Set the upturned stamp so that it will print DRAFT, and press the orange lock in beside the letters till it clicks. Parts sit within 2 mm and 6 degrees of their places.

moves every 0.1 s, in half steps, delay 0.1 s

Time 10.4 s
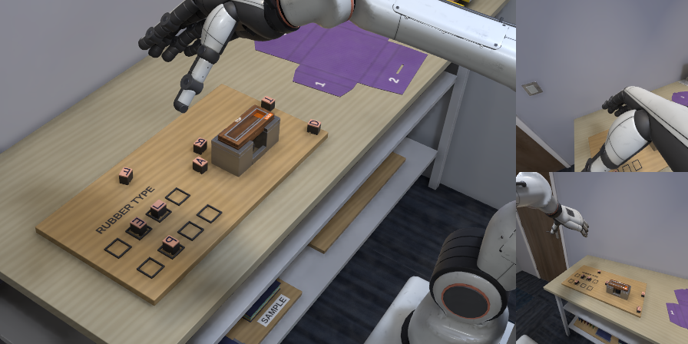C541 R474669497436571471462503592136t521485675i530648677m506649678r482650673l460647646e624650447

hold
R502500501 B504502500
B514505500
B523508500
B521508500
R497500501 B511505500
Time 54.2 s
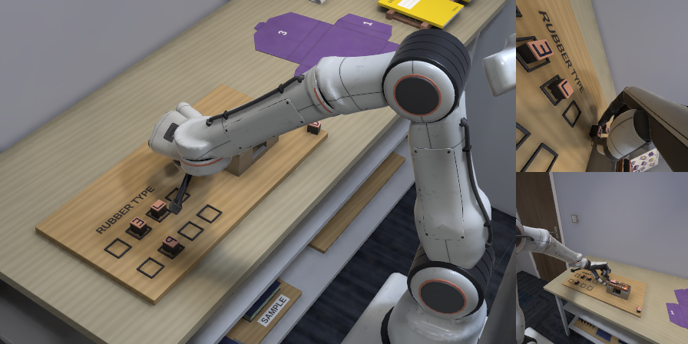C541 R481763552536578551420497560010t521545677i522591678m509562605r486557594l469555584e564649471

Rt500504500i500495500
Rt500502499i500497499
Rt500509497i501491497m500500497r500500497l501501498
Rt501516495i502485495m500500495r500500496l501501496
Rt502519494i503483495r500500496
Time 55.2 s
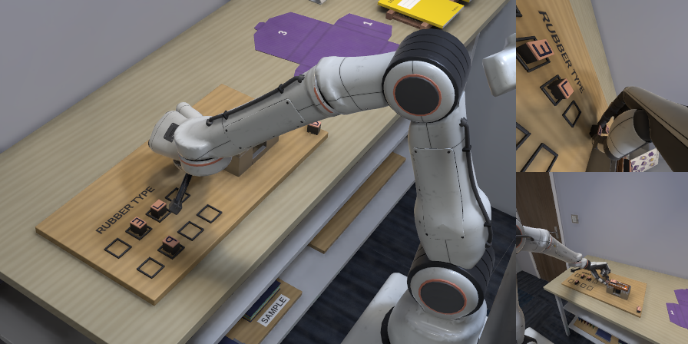C541 R481763552536578551420497560006t522548676i522588678m509562596r486558586l470557577e564649471

R502484501m500500496r500501496l500501497
R503464499m500500496r500501496l500501497
R503444499
R503424499m500501497r499502498l500501498
R505414503
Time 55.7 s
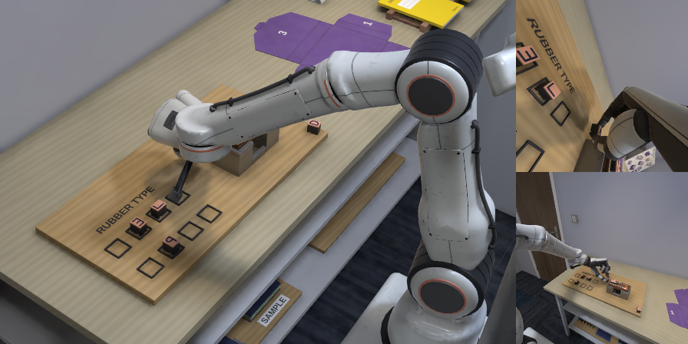C541 R481754552536578552420497560006t522548676i522588678m509563591r486559581l469559573e568648469

R515408510
R531418518m500501499r500502499
R554442531500498500500
R571470542500496500500
R577500546500496500500
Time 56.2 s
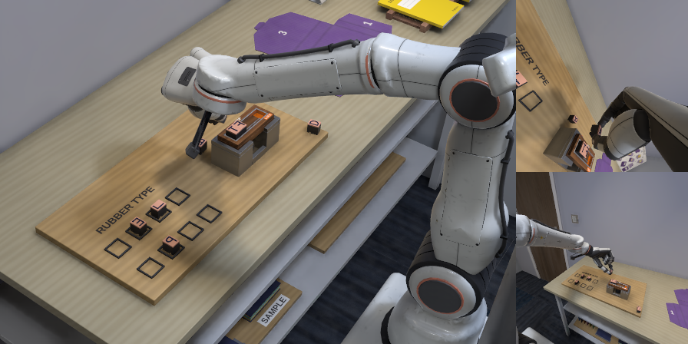C541 R492734559535578552419497558007t522548676i522588678m509564589r486561580l469560572e584645463

R574516544500496500500
R561530535500496500500
R539534524
R521528512
R508516503501500498500
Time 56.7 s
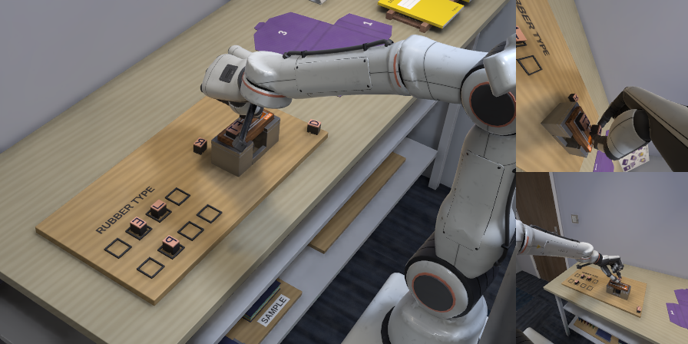C541 R505740567533578553417497556007t522548676i522588678m509564589r486561580l469559572e588645461

hold
hold
R500498500
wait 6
R500500500
R499502497501500503500
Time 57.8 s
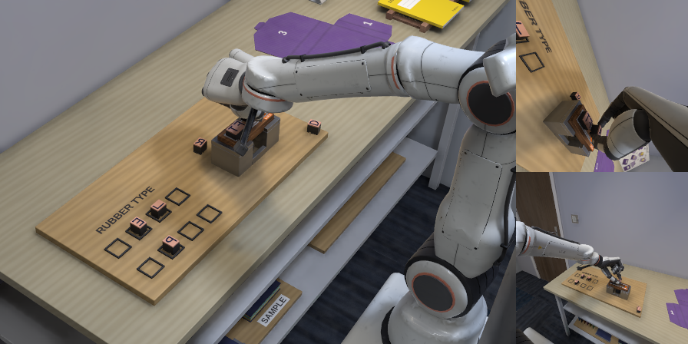C541 R505741568533578553417497556007t522548676i522588678m509564589r486561580l469559572e588645461

R499504494502500504500
R497504493504500505500
R497506493504500505500
R497508493
R499508494
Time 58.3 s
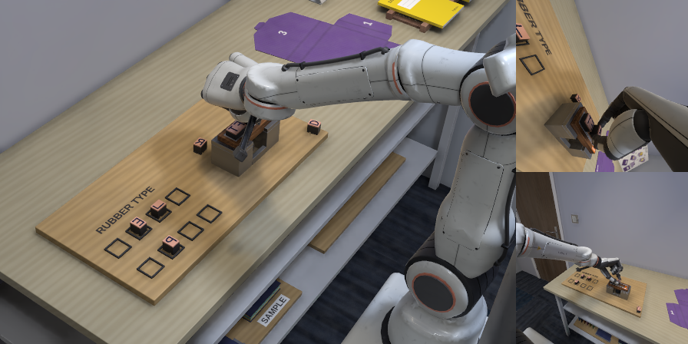C541 R504743566531578555417493556007t522548676i522588678m509564589r486561580l469559572e588645461

R498508496
R498510496
R498510496
R501508496t503516495
R501508496
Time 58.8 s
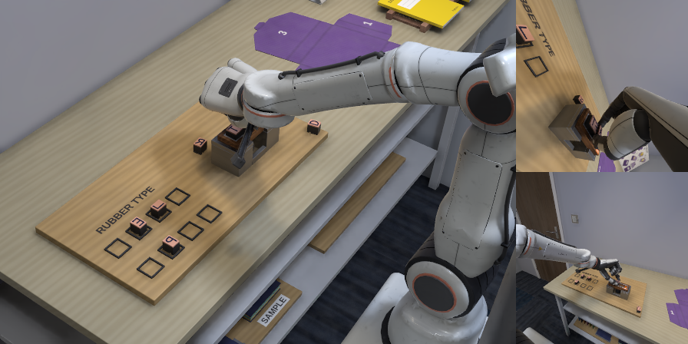C541 R503745565531578555417493556007t521549676i522589678m509564589r486561580l469559572e587645462

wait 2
Rt503512497i502486496
Rt501504499i501495499
Rt500499500i500501500
Rt500499500i500501500
R501500498t501498500i500501500
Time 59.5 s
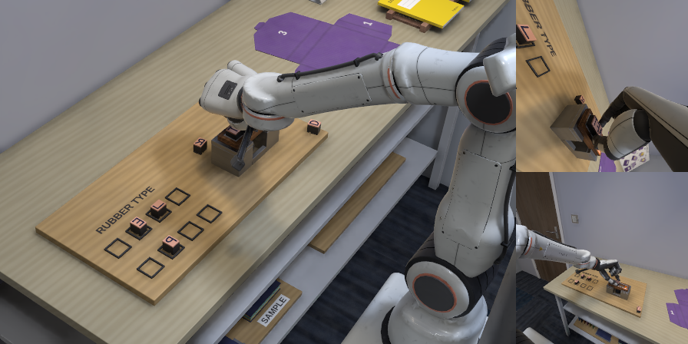C541 R503746565531578555417493556008t520548676i522590678m509564589r486561580l469559572e587645462

Rt501498500i500502500
R503496499t501492500i500505500m500499502r500499502l500499502
Rt500487500i500511499m500500503r500500505
R502494501t500486501m500499509r500497508l501497507
R500490500500502500500i499507500m500499508r500498504l501498504
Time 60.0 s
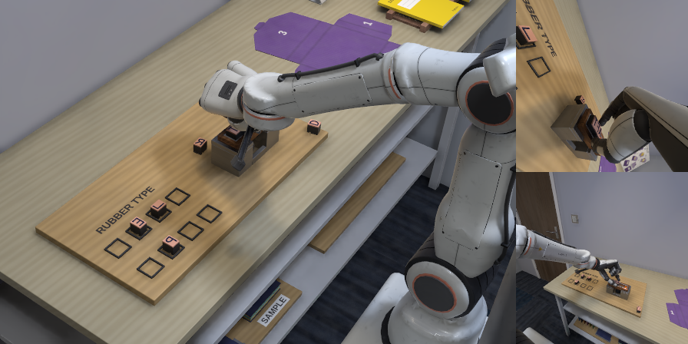C541 R503746565531578555417493556023t521537676i522599678m509564591r486561583l469558574e587645461

R497478501502510501500m499500509r500496506l501498507
R492470502500520500500m499499508r500498507l501499506
R481468504498528499500m500498506
R471472505499534497500m500499504r500500503
R463476505501536498500r500500501l500500501
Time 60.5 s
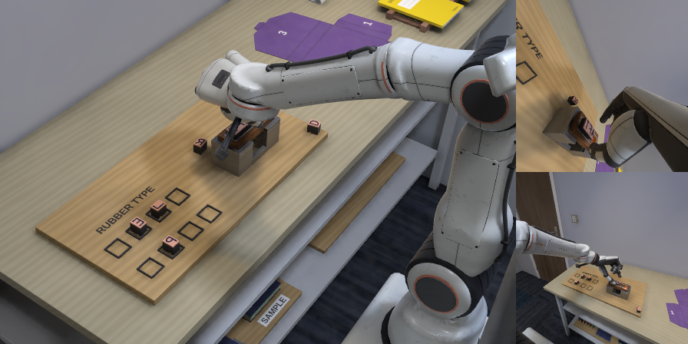C541 R501739565539578549428493569031t521530677i521604678m509561604r486557593l470556584e581645465

R461482505501536498500
R461486505501536498500
R462490503499538497500
R463494505499538497500
R464496507501536498500
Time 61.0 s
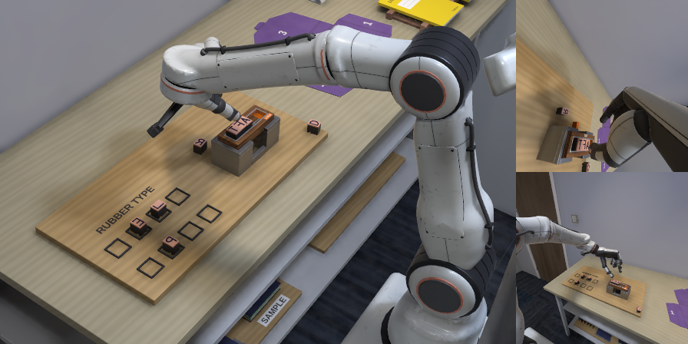C541 R491735565555578531457495590031t521530677i521604678m509561605r486557593l469555584e560651475

R464500507501536498500
R467504507498536499500
R470514506498536499500
R477520506499536497500
R481526507499536497500
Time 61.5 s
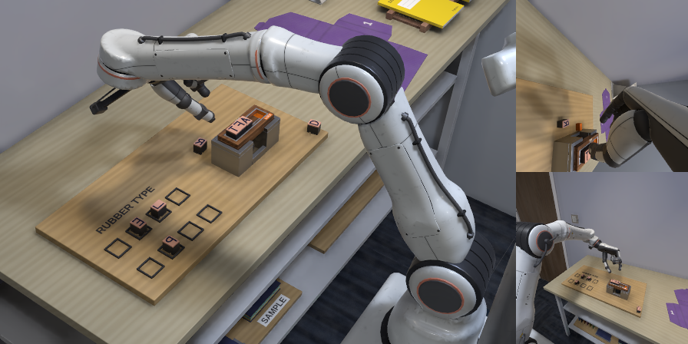C541 R482737566562578510490496599031t521530677i521604678m509561605r486557593l469555584e539664485

R486530507498536499500
R491534506500536500500
R497536505498536499500
R501536506498536499500
R503538507498536499500
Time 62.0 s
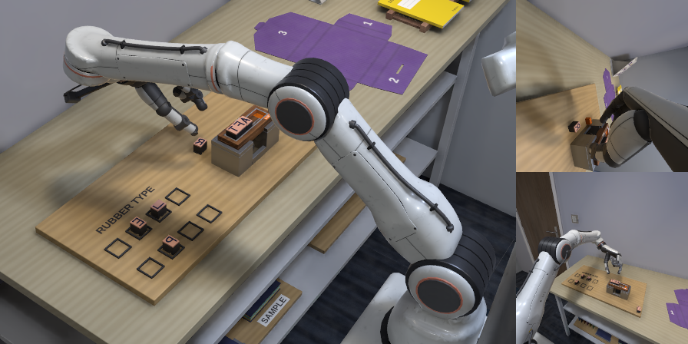C541 R478745566562577489521497598031t521530677i521604678m509561605r486557593l469555584e527678493

R504536505498530499500
R504532505498524499500
R505518503498516499500
R504510501
R503502499500502500500
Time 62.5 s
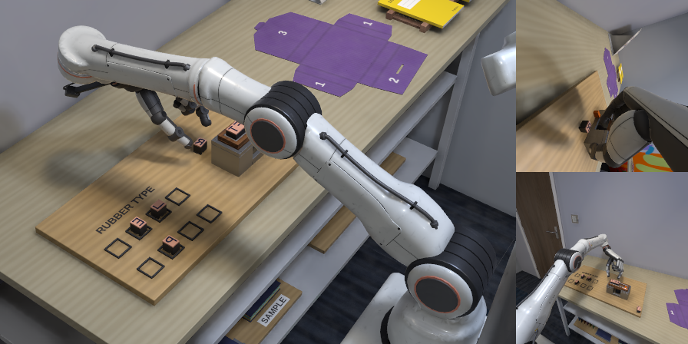C541 R478754566557577472546498589031t521530677i521604678m509561605r486557593l469555584e519694501

hold
hold
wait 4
R505502503t500506500i500494500
R508510510
R510518514t500506500i500494500
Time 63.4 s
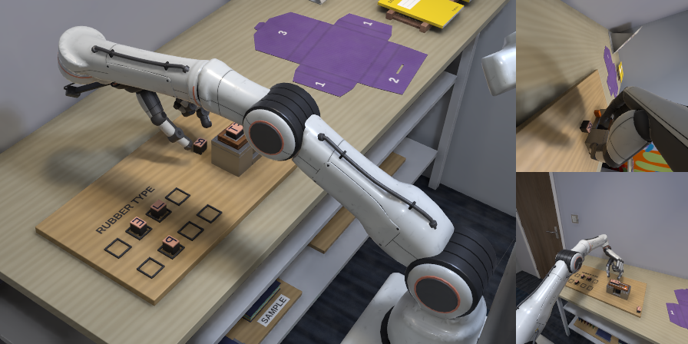C541 R479755567557577472546497589027t521533677i521601678m509561605r486557593l469555584e519695502

R510526514t500505500i500494500
R506526509t500505500i500494500
R503524502t500505500i500494500
R503518499t500505500i500494500
R503510499t500505500i500494500
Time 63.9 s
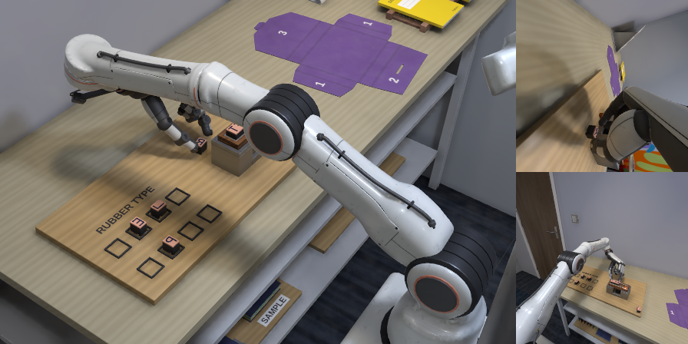C541 R480762569557577472547498588015t521541677i522593678m509561605r486557593l469555584e519696503

Rt500505500i500493500
Rt500505500i500493500
Rt500502499i500497499
Rt500508497i501492497m500500499r500501499l501500499
Rt501515495i502485495m500500495r500500496l501501496
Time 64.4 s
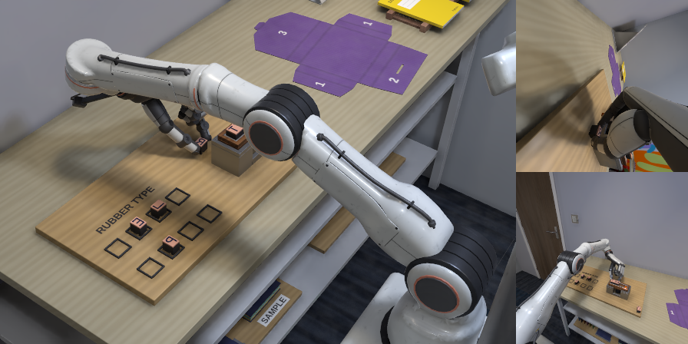C541 R480763569557577472546498589009t521544677i522587679m509562605r486557593l469555584e519696503

Rt502521494i503482494
Rt502520494m500500495r500500496l501501496
Ri503482494m500500496r500500496l501501497
Rm500500496r500500496l501501497
R503494499m500500496r500501496l500501497
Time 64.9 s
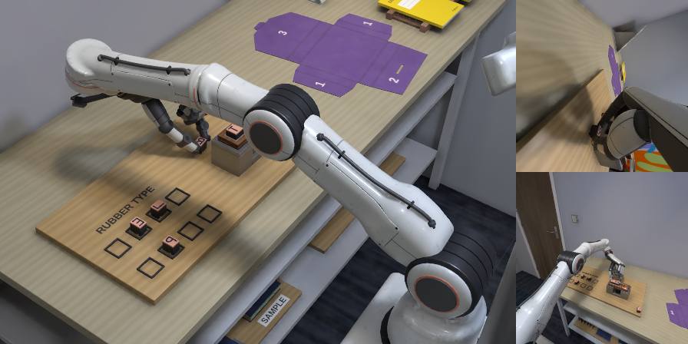C541 R480763569557577472546498589007t521546676i522586678m509562599r486557588l470557579e519696503

R503486499m500500496r499501496l500501497
R501474498500492500500m500500496r499501496l500501497
R499464497500484500500m500500496r499501496l500501497
R501458496500476500500m500500496l500501497
R503458495500470500500
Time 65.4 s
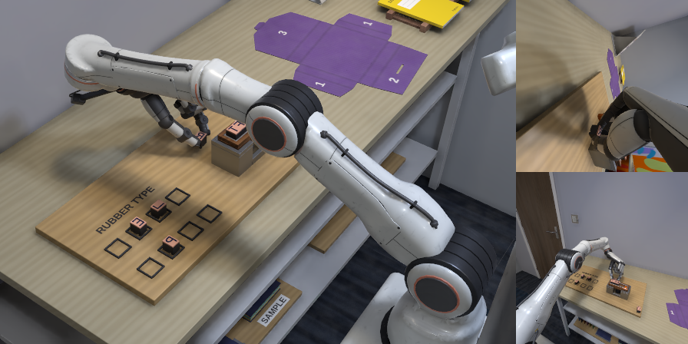C541 R480757569560577477539498592007t521546676i522586678m509563593r486558581l469559574e522689500

R503460495500466500500m500501497r500502499
R506460494502464501500
R509462494502466501500
R511464495501466503500r500502499
R515468496499466502500
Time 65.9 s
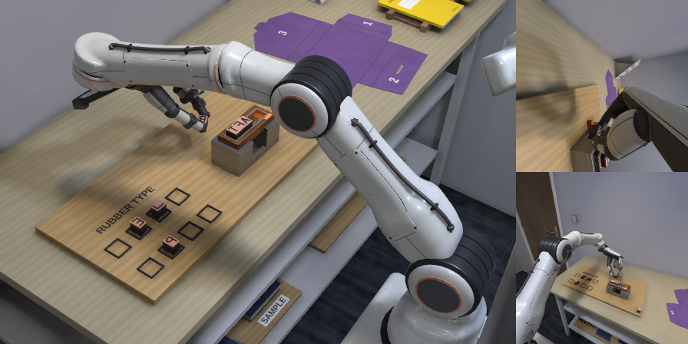C541 R481748569564576495511497599008t521546676i522586678m509564589r486560580l469559572e530674492

R519470496500466500500
R522472496502466501500
R524474497501466503500
R530478498499466502500
R533482498499466502500
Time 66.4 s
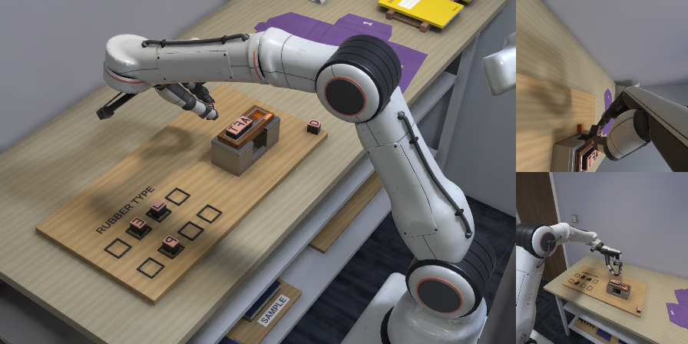C541 R487740570562577518475498597008t521546676i522586678m509564589r486561580l469559572e550656481

R533486498501466503500
R535488497502466501500
R537492498500468500500
R539494499499468502500
R542494499499466502500
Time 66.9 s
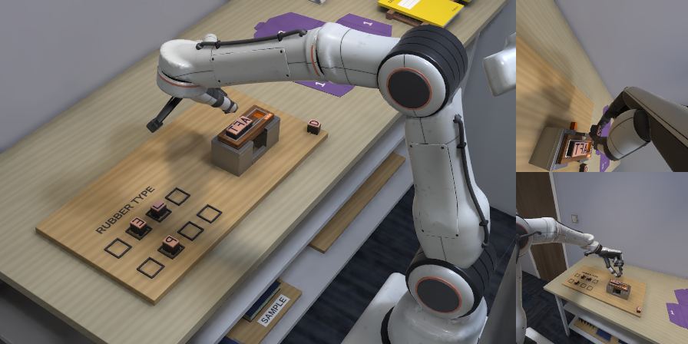C541 R495737570553576537445498584008t521546676i522586678m509564589r486561580l469559572e569648472

R542494499499466502500
R542500499499466502500
R542506499500468500500
R534514499500472500500
R522518500499478502500
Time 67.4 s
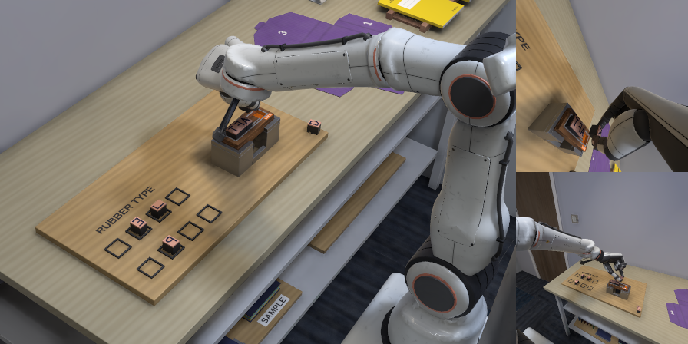C541 R504737571540577551423498564008t521546676i522586678m509564589r486561580l469559572e584645464

R509518501
R503514499
R500506500500500500500
hold
hold
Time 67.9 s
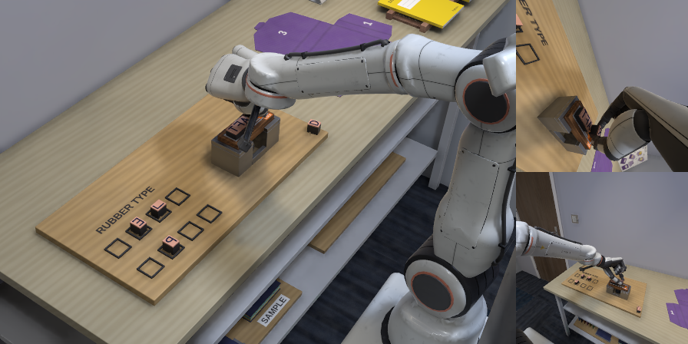C541 R507741571534577554417497556008t521546676i522586678m509564589r486561580l469559572e587645462

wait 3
R503500499
R501504498
R501506498501502503500
R501508498
R499510497
R498510496
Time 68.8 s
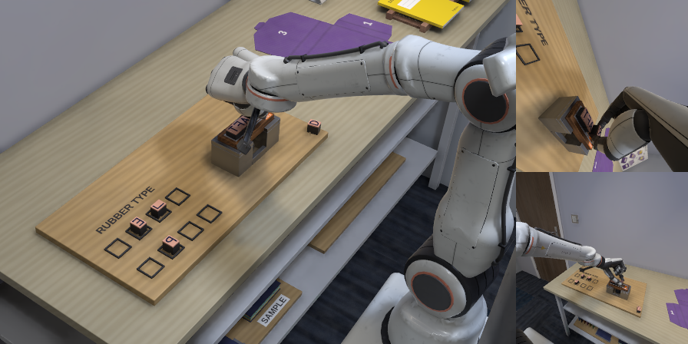C541 R507743571534577554418496557008t521546676i522586678m509564589r486561580l469559572e586645462

R498510496
R498508496
R498508496
R501510496
R502508497
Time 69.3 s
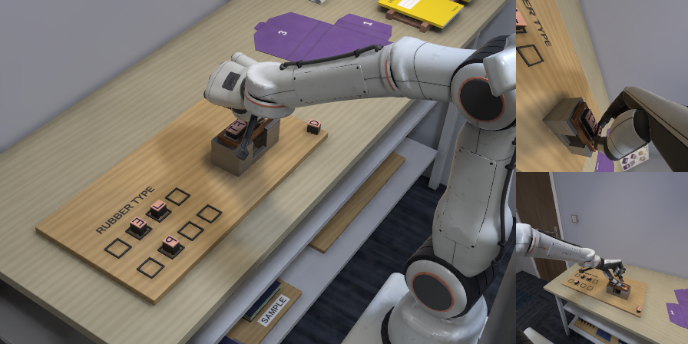C541 R506745570534577554418496557007t521546676i522587678m509564589r486561580l469559572e585645463

R501504498
R501502498
hold
Rt503518495
Rt503514496i503485495
R501500498t501505499i501494499
